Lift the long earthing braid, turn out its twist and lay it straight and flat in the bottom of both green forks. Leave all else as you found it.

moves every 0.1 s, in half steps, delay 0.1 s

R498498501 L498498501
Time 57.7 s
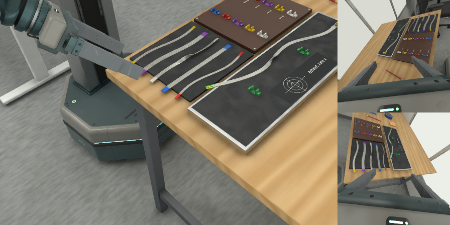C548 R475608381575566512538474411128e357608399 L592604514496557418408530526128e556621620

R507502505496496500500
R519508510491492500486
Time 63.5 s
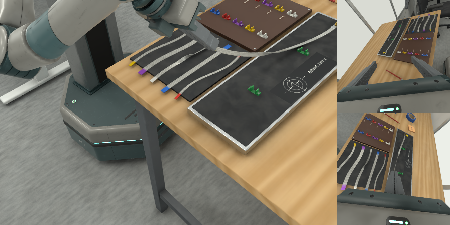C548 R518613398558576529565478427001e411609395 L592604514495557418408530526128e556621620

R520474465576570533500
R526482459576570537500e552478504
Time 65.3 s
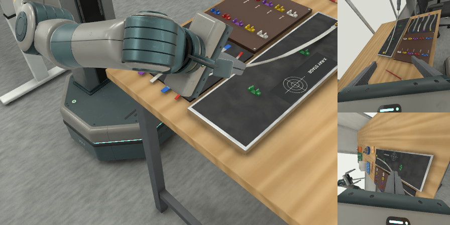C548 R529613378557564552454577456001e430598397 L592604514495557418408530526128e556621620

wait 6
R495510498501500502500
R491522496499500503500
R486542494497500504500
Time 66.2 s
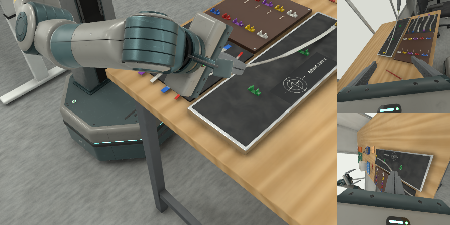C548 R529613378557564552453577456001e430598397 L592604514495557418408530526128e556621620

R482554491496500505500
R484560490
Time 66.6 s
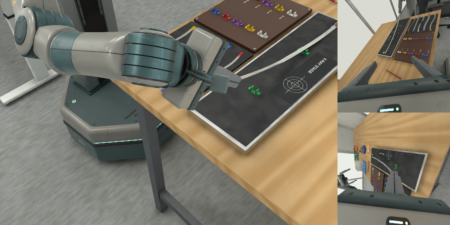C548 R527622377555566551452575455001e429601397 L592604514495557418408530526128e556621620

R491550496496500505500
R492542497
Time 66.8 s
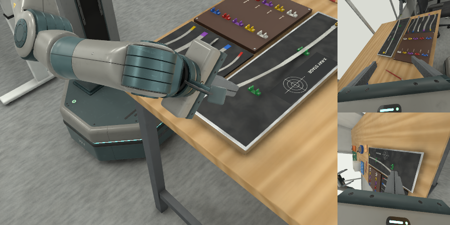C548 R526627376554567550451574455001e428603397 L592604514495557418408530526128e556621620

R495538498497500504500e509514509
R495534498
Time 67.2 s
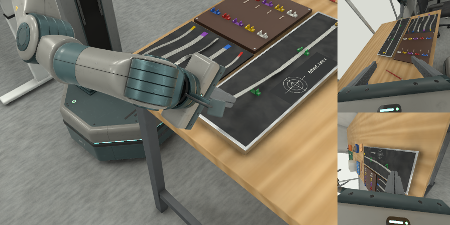C548 R525634375553569549449572453001e428605398 L592604514495557418408530526128e556621620

R496528500
R496526500499500503500
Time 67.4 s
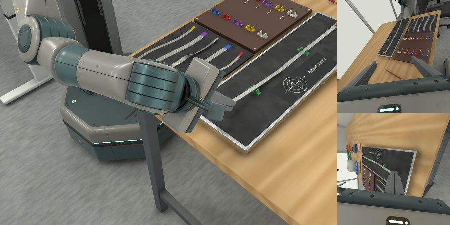C548 R525637375553570549449572452001e428606399 L592604514495557418408530526128e556621620

R496522502
R498512505
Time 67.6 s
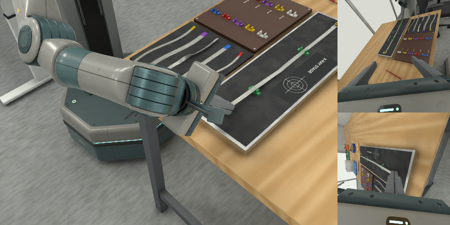C548 R525639375552570549449571452001e428607399 L592604514495557418408530526128e556621620

R499506512
hold
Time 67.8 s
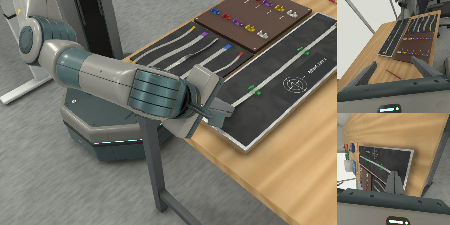C548 R525641375552571549448571452001e428608399 L592604514495557418408530526128e556621620

hold
hold
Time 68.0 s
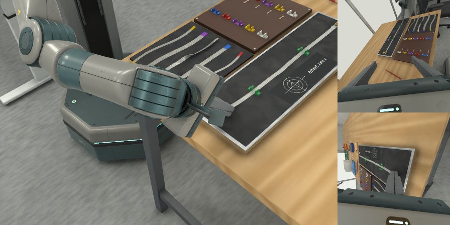C548 R525641376552571548448571452001e427609400 L592604514495557418408530526128e556621620

hold
R498498501500500500510
R498498501500500500508
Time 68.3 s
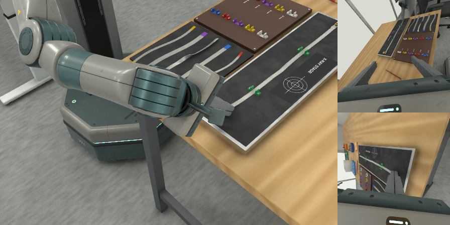C548 R525641376552571548448571452001e427609400 L592604514495557418408530526128e556621620

hold
R496502500
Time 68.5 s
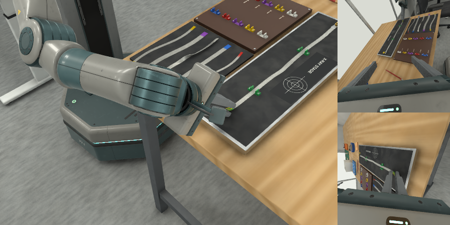C548 R525641377552571549448571452010e427608400 L592604514495557418408530526128e556621620

R494498497
R486498491
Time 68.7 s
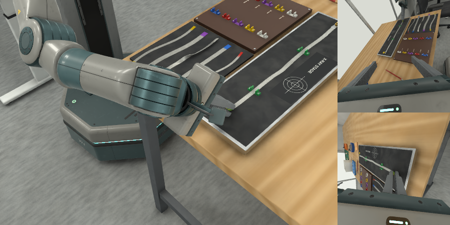C548 R525641377552571549448571452007e427609400 L592604514495557418408530526128e556621620

R475490482498500501503
R462474475
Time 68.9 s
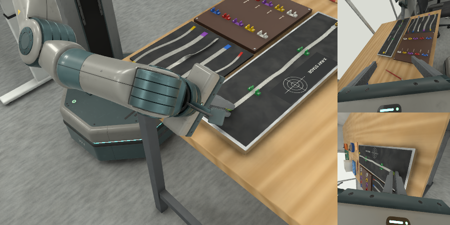C548 R525641376552571549448571452007e427608399 L592604514495557418408530526128e556621620

R452452478500500500532
R448426491
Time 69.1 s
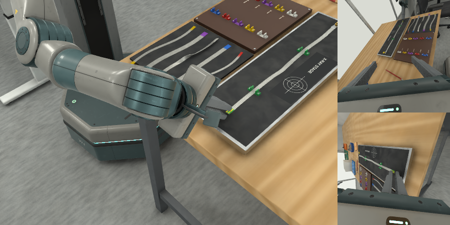C548 R522640374551571548448570452010e425608398 L592604514495557418408530526128e556621620

R448408509500500500517
R448402525500500500500
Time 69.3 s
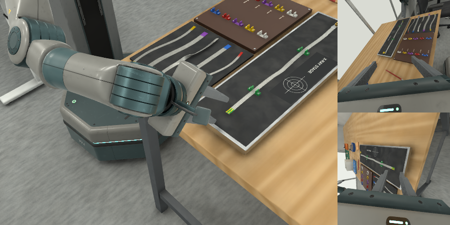C548 R518635372552571548448571452042e422606397 L592604514495557418408530526128e556621620

R453410531e465494489
R460428528e472492490
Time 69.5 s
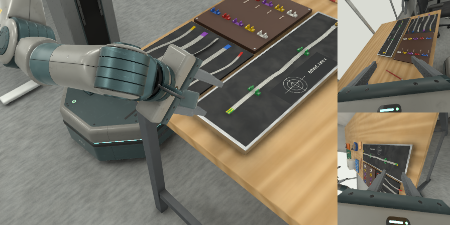C548 R514626374552571548448570452057e417605395 L592604514495557418408530526128e556621620

R475452522e482488491
R486476512
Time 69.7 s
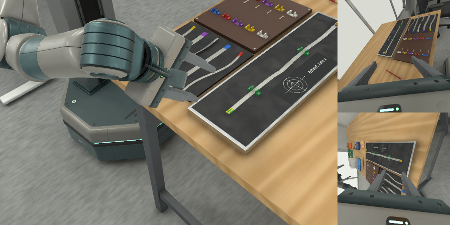C548 R510619377552571547448570452057e414605394 L592604514495557418408530526128e556621620

hold
R496496502
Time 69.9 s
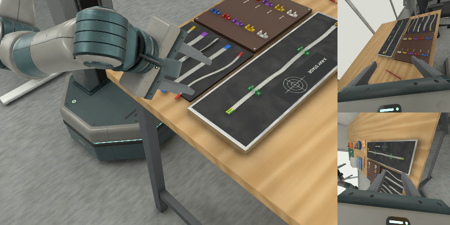C548 R509617378552571548448570452057e412604393 L592604514495557418408530526128e556621620

hold
hold
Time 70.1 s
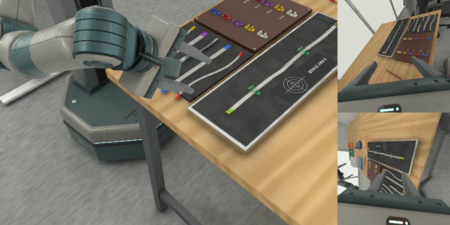C548 R508616378552571548448570452057e412604393 L592604514495557418408530526128e556621620

hold
hold
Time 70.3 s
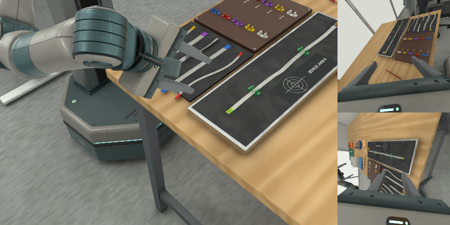C548 R508616378552571548448571452057e412604393 L592604514495557418408530526128e556621620

hold
hold
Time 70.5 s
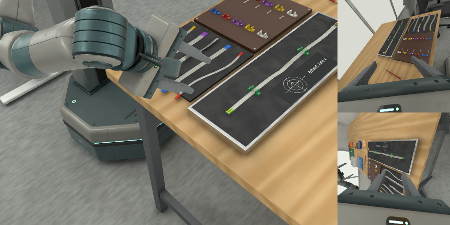C548 R508616378552571548448571452057e412604393 L592604514495557418408530526128e556621620

hold
hold
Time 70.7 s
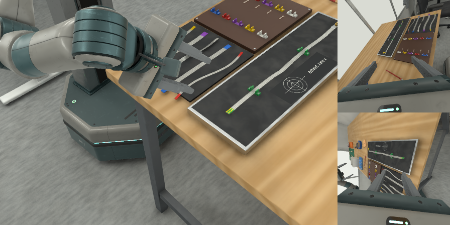C548 R508616378552571548448571452057e412604393 L592604514495557418408530526128e556621620

done
